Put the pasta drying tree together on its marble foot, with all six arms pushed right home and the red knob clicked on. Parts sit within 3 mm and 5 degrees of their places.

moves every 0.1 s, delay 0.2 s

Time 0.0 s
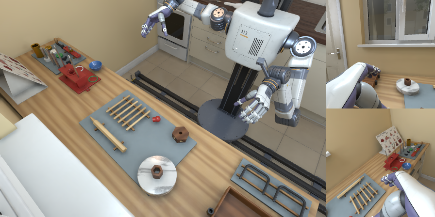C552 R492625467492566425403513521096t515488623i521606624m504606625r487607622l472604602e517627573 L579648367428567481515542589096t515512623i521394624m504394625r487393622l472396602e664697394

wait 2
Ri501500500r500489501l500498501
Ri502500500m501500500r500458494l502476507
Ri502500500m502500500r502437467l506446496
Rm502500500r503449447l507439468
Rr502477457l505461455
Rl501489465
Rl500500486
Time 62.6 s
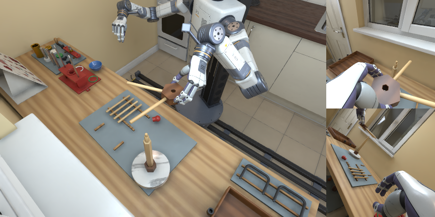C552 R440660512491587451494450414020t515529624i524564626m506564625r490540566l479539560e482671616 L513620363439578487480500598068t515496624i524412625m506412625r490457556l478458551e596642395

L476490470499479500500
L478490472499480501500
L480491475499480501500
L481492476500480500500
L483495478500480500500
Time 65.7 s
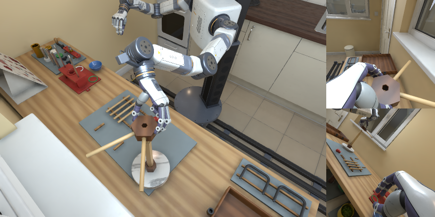C552 R435661534485586452483450415020t515529624i524564626m506564625r490540566l479539560e490671631 L490621331469578445413501550068t515496624i524412625m506412625r490457556l478458551e544627407

L513500493500498500500 B500499491
L508499497 B501499495
L504499498
hold
L500500500
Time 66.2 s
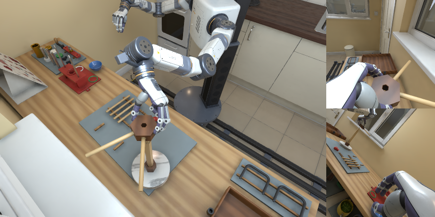C552 R434660540483586453480450416020t515529624i524564626m506564625r490540566l479539560e493671635 L490621331469578446414500550068t515496624i524412625m506412625r490457556l478458551e542628407

hold
hold
hold
L501503498
L503507497500499501500
L503509498
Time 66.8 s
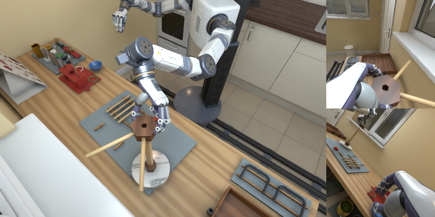C552 R434661540483587453480450416020t515529624i524564626m506564625r490540566l479539560e493671636 L490621331469578446414500550068t515496624i524412625m506412625r490457556l478458551e543628407

L501510499
L500509500
L500510500
L500510500
L500511500
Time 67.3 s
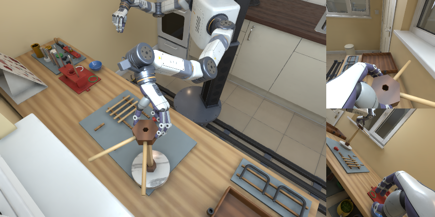C552 R434661540483587453480450416020t515529624i524564626m506564625r490540566l479539560e493671636 L491626330469578445413500549068t515496624i524412625m506412625r490457556l478458551e545632406

L500512500
L501513500
L500514500
L500512500
L500508500
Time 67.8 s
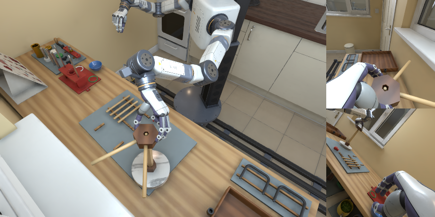C552 R434661540483587453480450416020t515529624i524564626m506564625r490540566l479539560e493671636 L491632330469578445413500549068t515496624i524412625m506412625r490457556l478458551e547636405

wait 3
Lt501479499i499510500m500510499
Lt500493500i500503500m500503500
Lt500501500i500499500m500499500
Lt500503500i500497500m500497500
Lt500504500i500495500m500495500
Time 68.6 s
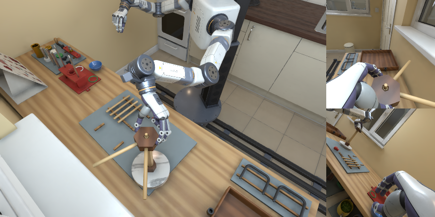C552 R434661540483587453480450416020t515529624i524564626m506564625r490540566l479539560e493671636 L491635330469578445413500549069t515496624i524412625m506412625r490457556l478458551e547637405

Lt500506500i500493500m500493500r500502503l501502502
Lt500503500i500495500m500495500r500502506l501503504
Li500498500m500498500r500501504l500501504
L500499501t500501500i500498500m500497500r500500503l500501503
L503492506i500498500m500498500r500500502
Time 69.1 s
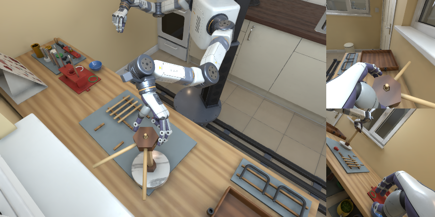C552 R434660540483587453480450416020t515529624i524564626m506564625r490540566l479539560e493671636 L491635330469578445413500549083t515503624i524405625m506405625r490459559l479460553e547637405

L506484511l500500502
L509479514500501499500r500500502l500500502
L508480515500503499500r500500502
L503486512499508497500r500500502l501500502
L499494509498513495500r500500502
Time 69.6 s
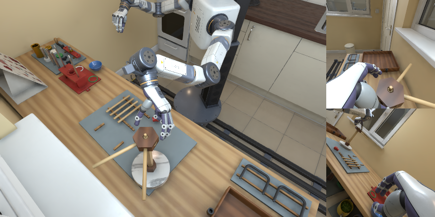C552 R434660540483587453480450416020t515529624i524564626m506564625r490540566l479539560e493671636 L493628334469578446414500550087t515504624i524402625m507403625r490459563l478461557e550636403

L495499509497516494500e519505494
L493500510496518494500r500501501l500500501e520502493
L491501511496518493500e518504495
L491502512497518493500t500493500i500507500m500506500
L489503513497518494500t500487500i500513500m500512500
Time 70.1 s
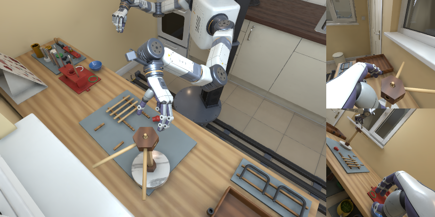C552 R434660540483587453480450416020t515529624i524564626m506564625r490540566l479539560e493670636 L492626340463578450427509568087t515504624i524402625m507403625r490459566l479461559e557638401

L489503513497519494500t500488500i500513500m500512500
L490503512497519494500t500488500i500512500m500512500
L490504512497518495500t500489500i500512500m500512500
L489505513497518495500t500489500i500512500m500512500
L489505513497519494500t500490500i500512500m500512500
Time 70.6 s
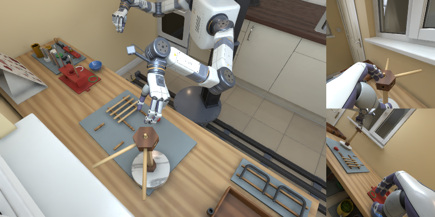C552 R434660540483587453480450416020t515529624i524564626m506564625r490540566l479539560e493670636 L486627347457580459459522588055t515489624i524419625m506418625r490460566l479461559e566640399

L489505513497519494500t500491500i500511500m500512500
L490505514497518495500t500491500i500505500m500505500
L489506514497518495500t500498500m500502500
L489507514497519495500t501497499i499503499m500503499r500500499l500500499e515495498
L489508514497519495500t500497500i500502500m500503500r499500500l501500500
